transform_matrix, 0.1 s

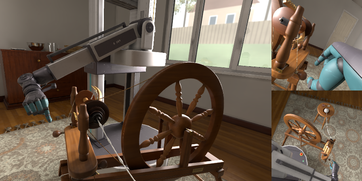R 111 -559 624, 55 14 -82, 82 -28 50, 17, tips 15 21 121, 16 71 123, 6 36 86, -9 32 78, -18 32 70. Camera 717 -724 887, -66 71 -23, 72 69 7
matrix: 0.162 0.820 0.548 0.111 0.949 -0.282 0.142 -0.559 0.271 0.497 -0.824 0.624; gripper: 0.017; thumb: 0.015 0.021 0.121; index: 0.016 0.071 0.123; middle: 0.006 0.036 0.086; ring: -0.009 0.032 0.078; little: -0.018 0.032 0.070

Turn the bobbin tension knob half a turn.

matrix: 0.153 0.820 0.552 0.114 0.945 -0.284 0.161 -0.556 0.289 0.497 -0.818 0.610; gripper: 0.022; thumb: 0.015 0.019 0.122; index: 0.015 0.076 0.123; middle: 0.006 0.036 0.087; ring: -0.009 0.032 0.077; little: -0.018 0.032 0.071
